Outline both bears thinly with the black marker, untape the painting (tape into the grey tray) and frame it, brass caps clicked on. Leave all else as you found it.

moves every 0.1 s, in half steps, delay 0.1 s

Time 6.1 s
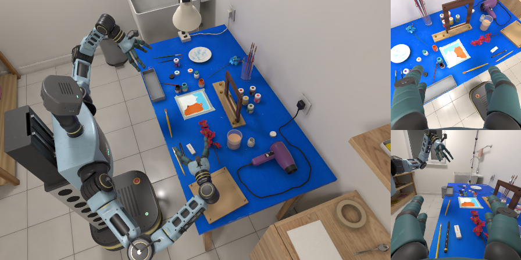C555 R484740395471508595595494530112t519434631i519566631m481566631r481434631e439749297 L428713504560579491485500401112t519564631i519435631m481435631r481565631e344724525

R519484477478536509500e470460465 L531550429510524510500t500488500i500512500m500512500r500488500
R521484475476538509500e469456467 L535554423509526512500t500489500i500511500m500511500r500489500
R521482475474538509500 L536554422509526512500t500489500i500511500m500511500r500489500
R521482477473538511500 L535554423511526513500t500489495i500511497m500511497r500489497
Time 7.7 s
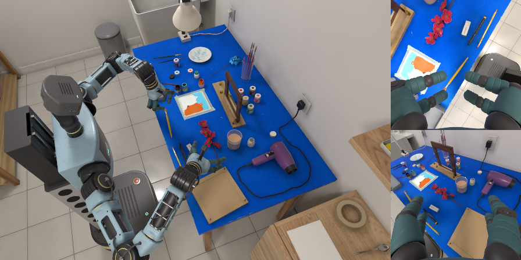C555 R501731379541562567582508443112t519434631i519566631m481566631r481434631e436736292 L452750454527595487431510428022t519519608i519481608m481481608r481519608e392728514

R523482481473540511500 L535554423509526512500t500501501
R523484481474538509500 L535556423509526512500e569504439
R519484485476534509500 L535556423510526510500e565502437
R515486487480530507500 L533554423510526510500
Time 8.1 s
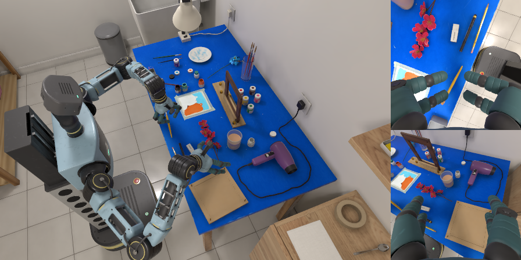C555 R505729375549573548567503426112t519434631i519566631m481566631r481434631e446737300 L458760441517598489421507440024t519520609i519480609m481480609r481520609e404729504

R508490492486520503500 L535554423510526510500
R504494496 L535554423512526511500
L535556423512526511500
R498498500 L535554423510526510500
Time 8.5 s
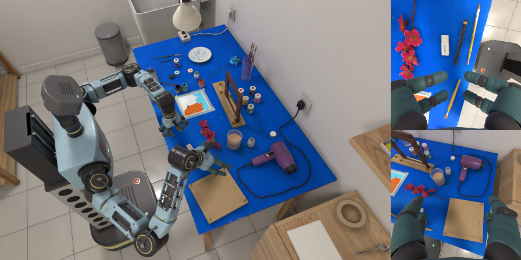C555 R507728374552576539560500420112t519434631i519566631m481566631r481434631e449736303 L464769428509599494412505453024t519520609i519480609m481480609r481520609e413730490

R496498500500500500500 L533554427510526510500
L531554435508524510500
L524552447506518508500
R498498502 L520552459504514504500
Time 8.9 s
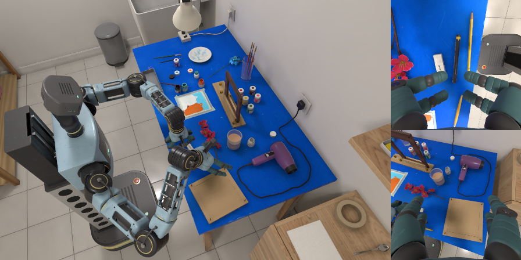C555 R507728374552577539560500420112t519434631i519566631m481566631r481434631e449736303 L470778417501600499406501465024t519520609i519480609m481480609r481520609e419733475

L511548472502510502500
L507542484502506500500
L502528494
hold
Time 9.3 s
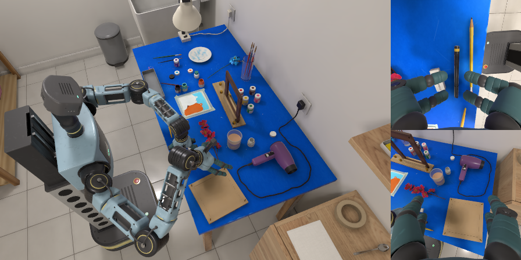C555 R507728374552576539560500420112t519434631i519566631m481566631r481434631e449736304 L472786413500600500405500470024t519520609i519480609m481480609r481520609e420735470

hold
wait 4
R496498502
R494498502 L496498502
hold
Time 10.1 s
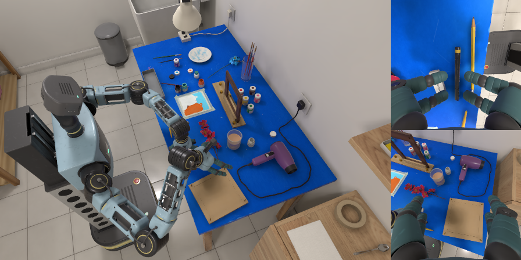C555 R507728374552576539560500420112t519434631i519566631m481566631r481434631e449736304 L472786413500600500405500470024t519520609i519480609m481480609r481520609e420736470

R496498502
L498498502
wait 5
L496516500
L496532498
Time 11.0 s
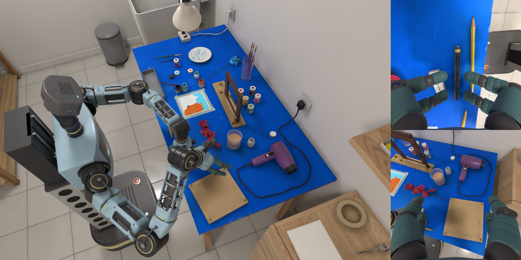C555 R507728374552576539560500420112t519434631i519566631m481566631r481434631e449736304 L472786413500600500405500470024t519520609i519480609m481480609r481520609e420736470

L496546498e498514498
L496548498
L496542498
L496534500
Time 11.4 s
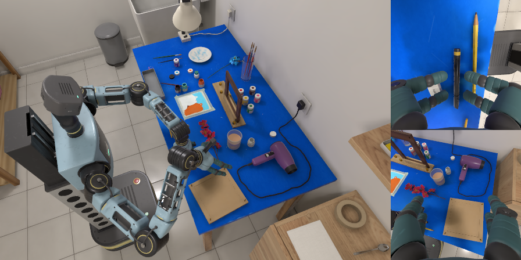C555 R507728374552576539560500420112t519434631i519566631m481566631r481434631e449736304 L471793413500600500405500470024t519520609i519480609m481480609r481520609e420739470

L496520500
hold
L498502500
hold
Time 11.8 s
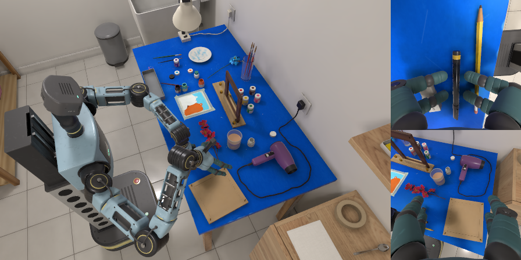C555 R507728374552576539560500420112t519434631i519566631m481566631r481434631e449736304 L471797413500600500405500470024t519520609i519480609m481480609r481520609e420740470

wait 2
L498502502
hold
L498504502
hold
Lt500501501m500500501
L498504502t500496501i500504501m500504501r500496501
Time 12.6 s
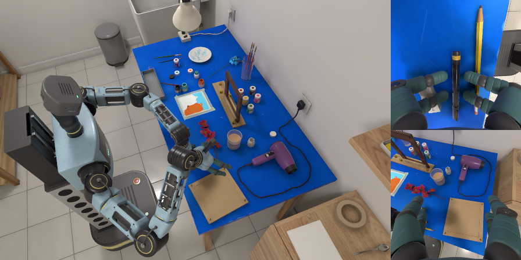C555 R507728374552576539560500420112t519434631i519566631m481566631r481434631e449736304 L471797413500600500405500470023t519520609i519480609m481480609r481520608e420740470

hold
L498506502t500495500i500505500m500505500r500496500
Lt500495500i500505500m500505500r500495500
L498504502t500495500i500505500m500505500r500495500
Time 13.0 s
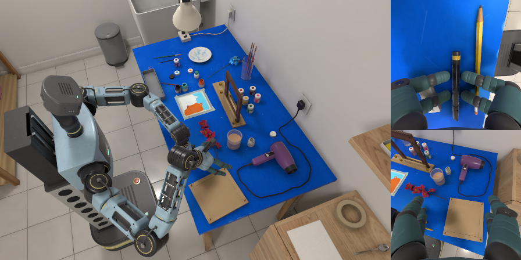C555 R507728374552576539560500420112t519434631i519566631m481566631r481434631e449736304 L471797413500600500405500470013t519514609i519485609m481485609r481515608e420740470

Lt500496501i500504501m500504501
L498504502t500496501i500504501m500504501r500496501
Lt500501501i500499501m500500501r500496501
Lt500498499i500503498m500503498r500497498
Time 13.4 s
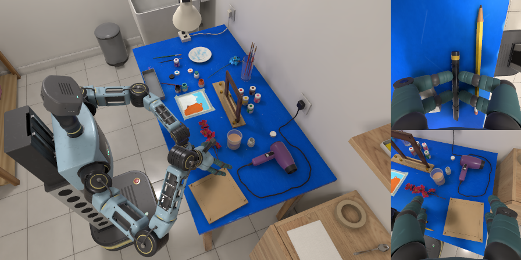C555 R507728374552576539560500420112t519434631i519566631m481566631r481434631e449736304 L471797413500600500405500470006t519510609i519488609m481488609r481511609e420740470

Lt500494495i500511492m500511492r500490492
Lt500489490i500517485m500517485r500485486
Lt500489490i500517485m500517485r500484485
Lt500490492i500516487m500516487r500484487
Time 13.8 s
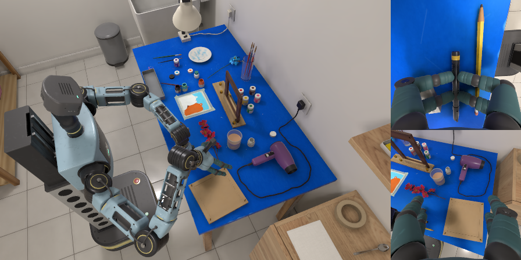C555 R507728374552576539560500420112t519434631i519566631m481566631r481434631e449736304 L471797413500600500405500470003t519509607i519490607m481491607r481510607e420740470

hold
Lm500515487
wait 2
Rt500512500i500488500m500488500r500512500 L498484502498494498500
L498462502496486494500
Rt500511500i500489500m500489500r500511500 L498436502492478490500
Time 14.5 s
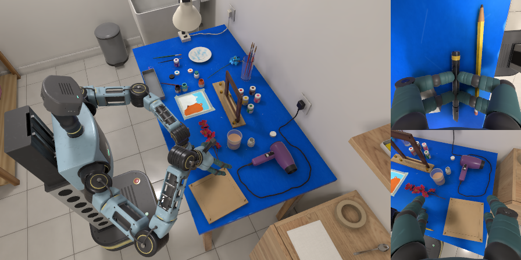C555 R507728374552576539560500420098t519443632i519558632m481558632r481442632e449736304 L471796413501600499406501467002t519509607i519491607m481491607r481509607e420740471

R496498504502500500500t500510499i500490499m500490499r500510499 L496420504489472487500
R489502524508498504500t500511500i500489500m500489500r500511500 L496410506485468485500
R482508545518494507500t500511500i500489500m500489500r500511500 L500406510483464483500
R475512563524490511500t500512500i500489500m500489500r500511500 L503416520483462481500
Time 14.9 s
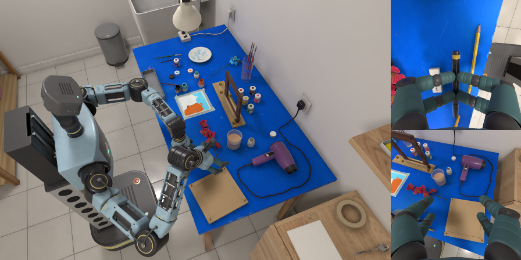C555 R506728377550576542561504421074t519456631i519546631m481546631r481454631e450737304 L471782413510599493413505451001t519509607i519491607m481491607r481509607e419736477

R473514569528490511500t500512500i500489500m500489500r500511500 L507432532483460481500e482482553
R473514569528490511500t500512500i500489500m500489500r500511500 L510448542481460481500e477486559
R473516571528490511500t500512500i500489500m500489500r500511500 L514460551481460481500
R473516571528488511500t500512500i500488500m500488500r500512500 L517470557481460481500
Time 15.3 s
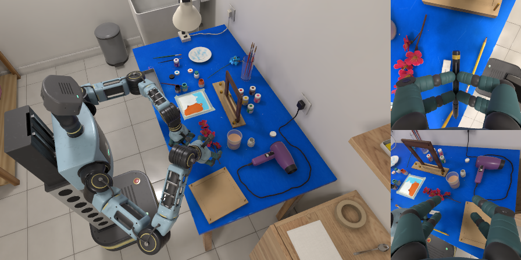C555 R502731389542571556564520426047t519470631i519534631m481534631r481466632e451741306 L474772419523596486427508432001t519509607i519491607m481491607r481509607e415733487

R473514571528488511500t500505500i500488500m500488500r500512500 L519476561483460481500
R473514569528490511500t500505500i500494500m500494500r500506500 L519478563483460481500
R473514569528490511500i500494500m500494500r500506500 L519478565483460481500
R473514571530490511500t500509497i500488496m500488496r500512496 L523474571483458481500
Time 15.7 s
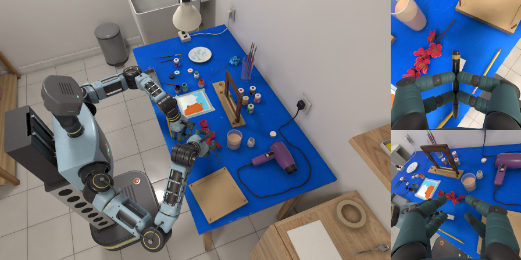C555 R498733400534564569567535434030t519478631i519524632m481524632r481476632e452746309 L477768429537591484446507416001t519509607i519491607m481491607r481509607e410734496

R473516571530490511500t500502499i500497499m500497499r500503499e501532518 L525468577485458481500
R473516571530490511500t500499500 L528458585487458483500
R473516569528490511500 L532448594487458485500
R473514571528488511500i500502501m500502501r500498501 L536438600489458485500
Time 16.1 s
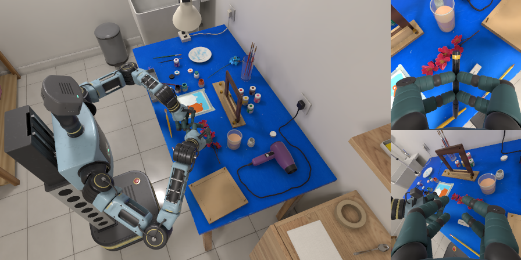C555 R493736412526554580568549445024t519480631i519520630m481520630r481480630e452751313 L483762442549586487468504405001t519509607i519491607m481491607r481509607e404734503

R473516571528488511500 L537430606491460488500
R473516571528490511500 L537424606494462490500
R473516569528490511500 L535422604496466494500
R473516569528490509500 L534424594498472496500e496458504
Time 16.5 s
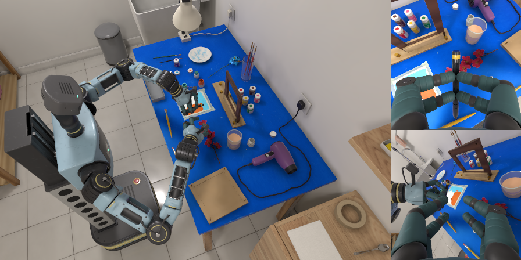C555 R489738424517542589567561458026t519479631i519521631m481521631r481479631e452758318 L489750460556583494489500401001t519509607i519491607m481491607r481509607e401731506

R473516569530490509500 L530428585500476498500i500514488m500514488r500485486e498460500
R473516571530490511500 L525438571500482498500
R473518571528490511500 L518452555500486498500
R473516571528490511500 L510470534
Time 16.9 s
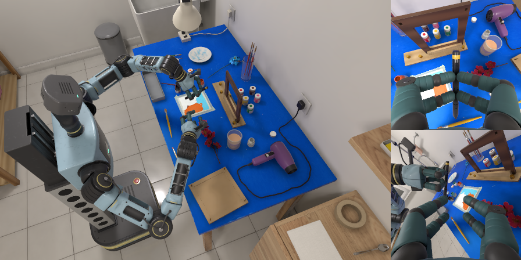C555 R485741436509528596565571473026t519479631i519521631m481521631r481479631e451765325 L494739473557582500501499400001t519509607i519491607m481491607r481509607e401725506

R475516571528490511500
R475516569528490511500 L500494504502498500500
R475516569528490511500
R475516567526492509500
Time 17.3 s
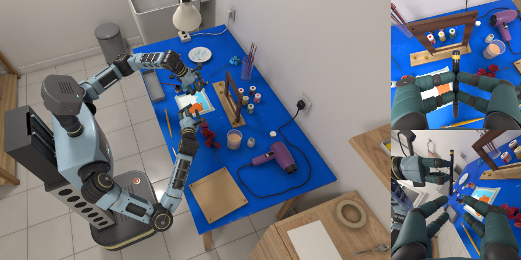C555 R481743448502514599561578488026t519479631i519521631m481521631r481479631e448772334 L495737475557582502503500400001t519509607i519491607m481491607r481509607e401724506

R477514567524494509500
R479512563518494507500
R485508557514496505500
R490504548
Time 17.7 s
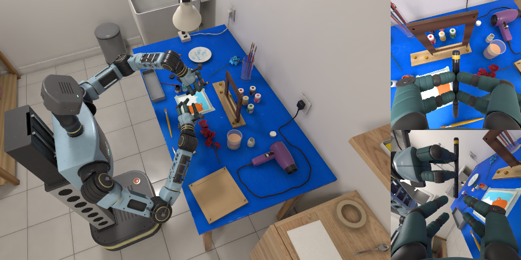C555 R478745459497502600558581500026t519479631i519521631m481521631r481479631e446777343 L495738475557582502503500400001t519509607i519491607m481491607r481509607e401724506

R492500540504498502500
R495498524
R495498512
hold
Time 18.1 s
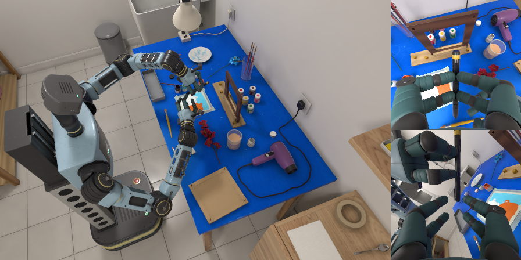C555 R477745464496500600557582502026t519479631i519521631m481521631r481479631e446777348 L495738475557582502503500400001t519509607i519491607m481491607r481509607e401724506

hold
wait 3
R500500496
L500498498
hold
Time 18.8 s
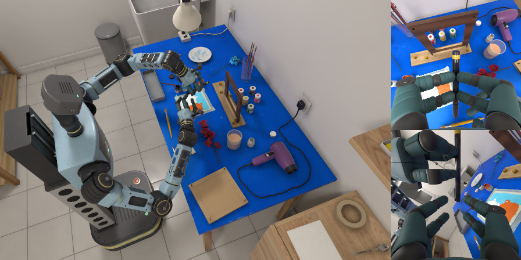C555 R477746464496500600557582502026t519479631i519521631m481521631r481479631e446777347 L495738475557582502503500400001t519509607i519491607m481491607r481509607e401724506

R500498498
hold
Lt500491494r500485485
hold
hold
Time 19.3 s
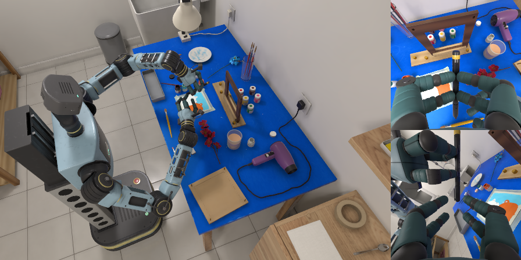C555 R477745464496500600557582502026t519479631i519521631m481521631r481479631e446777347 L495738475557582502503500400001t519509607i519491607m481491607r481509607e402724506

hold
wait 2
R499500518
R500502538
R502502550
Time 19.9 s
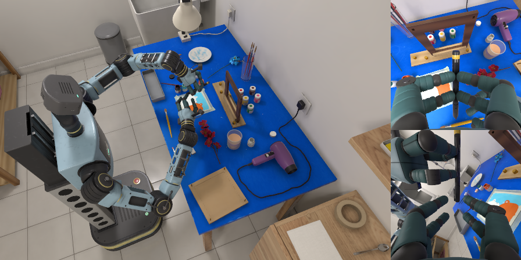C555 R477746466496500600557582502026t519479631i519521631m481521631r481479631e446777350 L495737475557582502503500400001t519509607i519491607m481491607r481509607e402724506

R500502546
R501500530
hold
hold
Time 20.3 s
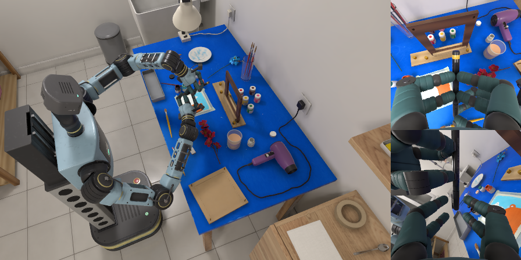C555 R478746473496500600557582502026t519479631i519521631m481521631r481479631e447776355 L495738475557582502503500400001t519509607i519491607m481491607r481509607e402724506

Rt500504500i500495500m500495500r500505500
hold
Rt500504500i500495500m500495500r500505500
Rt500504500i500495500m500495500r500505500
Rt500504500i500495500m500495500r500505500
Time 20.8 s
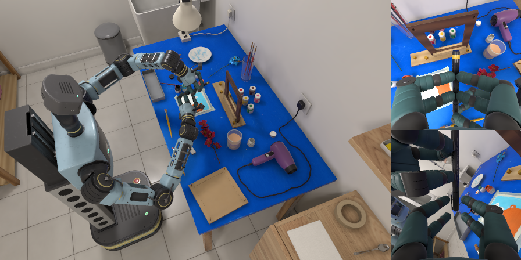C555 R478746473496500600557582502017t519483631i519516631m481516631r481484631e447776355 L495738475557582502503500400001t519509607i519491607m481491607r481509607e401724506

Rt500504500i500495500m500495500r500505500
Rt500499500i500495500m500495500r500505500
Rt500499500i500500499m500495500r500505500
Ri500501500m500495500r500505500
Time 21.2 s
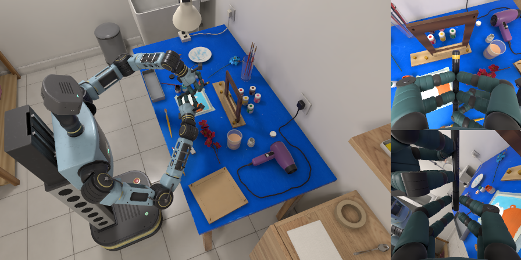C555 R478746473496500600557582502012t519484631i519512632m481511631r481489631e447776355 L495738475557582502503500400001t519509607i519491607m481491607r481509607e401724506

Ri500501500m500495500r500505500
Rt500501500i500498500m500499500r500501500
Rt500505498i500492497m500495497r500505497
Rt500508497i500487495m500490495r500510495
Rt500509497i500486494m500488494r500512494
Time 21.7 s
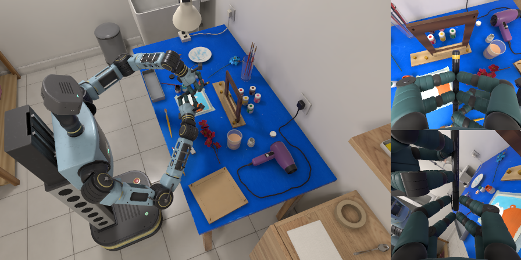C555 R478746473496500600557582502009t519486630i519511631m481506630r481494630e447776355 L495738475557582502503500400001t519509607i519491607m481491607r481509607e401724506

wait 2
Rt500504499i500494498m500494498r500506498
Rt500499500i500499500m500501500r500499500
Rt500498500i500502500m500502500r500498500
Rt500496500i500504500m500504500r500496500
hold
Rt500499500i500502500m500502500r500498500
Rt500502500i500502500m500506500r500494500
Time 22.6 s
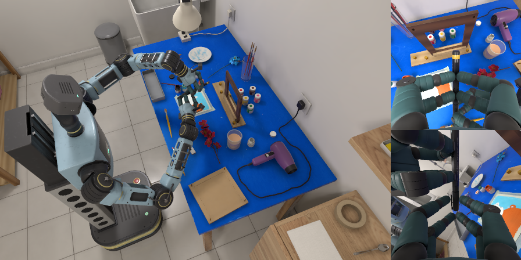C555 R478746473496500600557582502017t519482631i519515631m481510631r481490631e447776355 L495738475557582502503500400001t519509607i519491607m481491607r481509607e402724506

Rt500502500m500506500r500494500
hold
Rm500503500r500497500
hold
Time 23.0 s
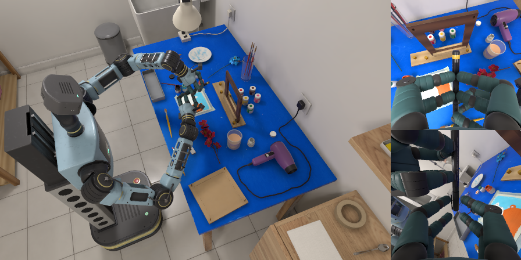C555 R478746473496500600557582502016t519484631i519516631m481516631r481484631e447776355 L495738475557582502503500400001t519509607i519491607m481491607r481509607e402724506

Lt500491493m500514489r500485484
hold
hold
R498500500
R498500502502502500500t500504500i500495500m500496500r500504500
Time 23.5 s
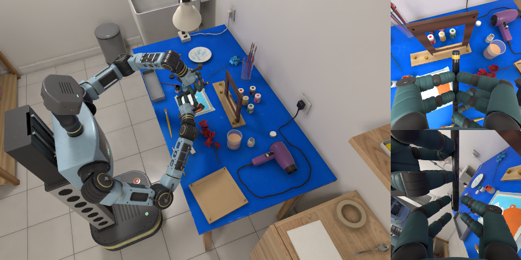C555 R478746473496500600557582502016t519484631i519516631m481516631r481484631e447776355 L495738475557582502503500400001t519508607i519491608m481491608r481508607e401724506

hold
Rt500499500i500495500 Lt500492494i500515485m500515487
Rt500499500i500499500m500496501r500504501
Rm500496501r500504501
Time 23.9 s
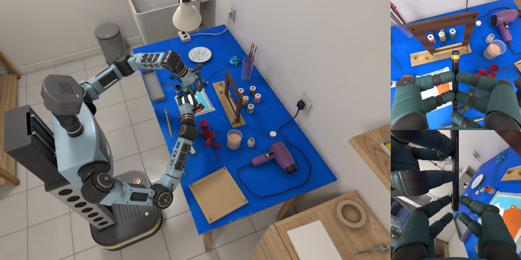C555 R478746473497500600557582502013t519484631i519513631m481512631r481488631e446776355 L495738475557582502503500400001t519508606i519491608m481491608r481508606e401724506

Ri500501500m500496500r500504500
Rm500494500r500506500
Rt500502499i500497499m500497499r500503499
Rt500505498i500492497m500494497r500506497
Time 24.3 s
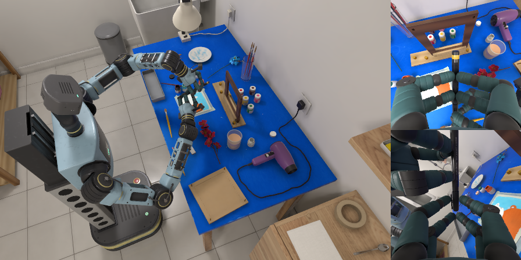C555 R478746473497500600557582502011t519485631i519512631m481507631r481493631e446776355 L495738475557582502503500400001t519508606i519491608m481491608r481508606e401724506

Rt500508497i500487495m500490495r500510495
Rt500509497i500486494m500489494r500511494
Lt500493496i500516484m500516485r500486486
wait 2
Rt500512495i500481491m500484491r500516491
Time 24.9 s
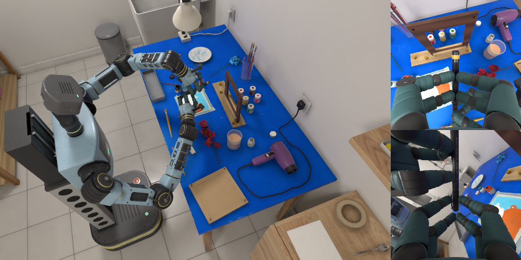C555 R478746473497500600557582502009t519486630i519511631m481506630r481494630e446776355 L495738475557582502503500400001t519508606i519491608m481491608r481508606e401724506

Rt500515493i500477488m500480488r500520488
R496500500
R492502500t500514494i500477488
R490502500t500507498i500483492m500484491r500517491 Li500516483r500487488
R488504499t500503500i500490496m500490495r500511495
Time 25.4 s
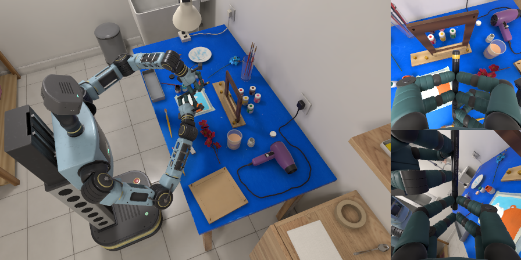C555 R477746473498499600557582502001t519490628i519508630m481505630r481495630e446777355 L495738475557582502503500400001t519508607i519491608m481491608r481508606e401724506

R486506501t500499501i500496498m500495498r500505498 L498498496
R484508501
R484508501
R486506501t499502500
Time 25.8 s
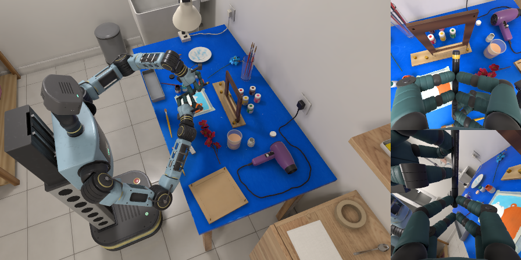C555 R476747472498499600557582502003t519489629i519507629m481506630r481494630e445778354 L495738475557582502502501400001t519508607i519491608m481491608r481508606e401724506

R490504502
Lt500493496i500516482m500516483r500487489
L500498496
hold
hold
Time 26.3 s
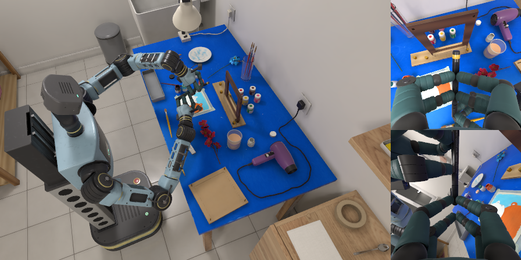C555 R475748472498499600557582502002t519489630i519507629m481506630r481494630e445778354 L495738475557582502502501400001t519508607i519491608m481491608r481508606e401724506

R494502504498498498500i500496499m500493497r500507497
R492504506498496498500
R488506505
R484508505
R486506503498498500500 Li500516481r500488490
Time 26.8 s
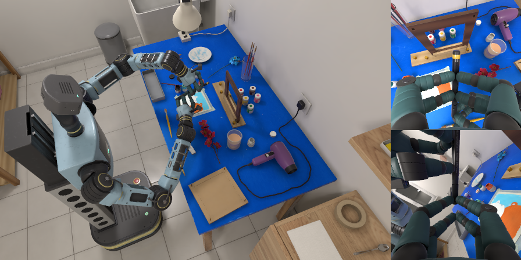C555 R475749473497499600558582502002t519489630i519508630m481506630r481494630e445778354 L495738475557582502502501400001t519508607i519491608m481490608r481507606e401724506

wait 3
R494502504
R492504504
R488506503
R484508503t500502499 Lt500493497m500517482r500488492
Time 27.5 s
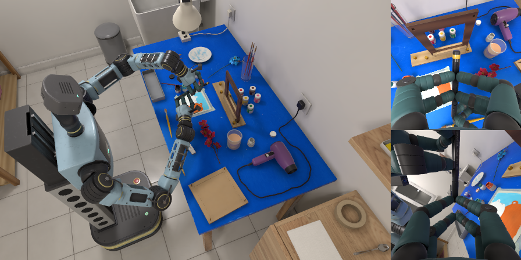C555 R474749473497500600558582502002t519489630i519508630m481506630r481494630e444778354 L495738475557582502502501400001t519508607i519491608m481490608r481507606e401724506

hold
R490504502
Lt500490492i500511493m500516487r500486488
Rt500502500i500496499m500492497r500508497 Lm500513491
